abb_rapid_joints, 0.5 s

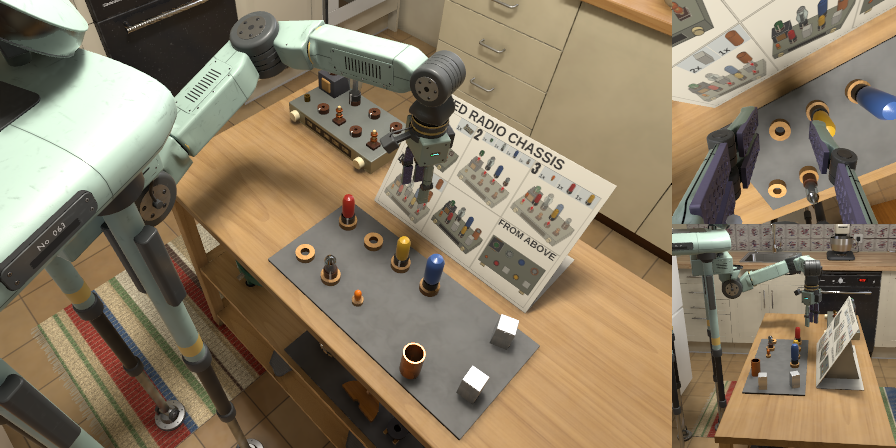R joints 8 108 82 92 71 97 129, 518 -435 183, 0 1 -100, -77 -64 0, 46. Torso joints 618. Base. Camera -177 -581 908, 57 27 -77, 42 -91 0
MoveAbsJ [7.8,108.3,82.1,91.6,71.2,97.3,128.7], vmax, fine, tool0;
g_MoveTo 45.8;
Set_torso [617.7];
Set_base [0.0,0.0,0.0];

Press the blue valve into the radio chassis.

MoveAbsJ [22.3,107.5,84.5,87.7,72.6,96.0,128.0], vmax, fine, tool0;
